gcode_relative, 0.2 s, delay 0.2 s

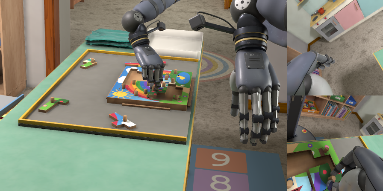R 375 -229 60, -6 -1 -100, -37 93 1, 2, tips 15 34 124, 16 58 126, 7 44 71, -10 40 63, -21 39 57. L 360 430 231, 0 0 -100, -17 -99 0, 96, tips 15 12 123, 21 -106 124, 4 -106 125, -13 -107 122, -28 -104 102. Base. Camera 707 1185 595, -19 -91 -37, -98 19 5

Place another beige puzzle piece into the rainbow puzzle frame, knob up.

T1 G91 G1 X-0.3 Y0.3 Z-5.0 A0.5 B-0.2 C0.0 S0.0
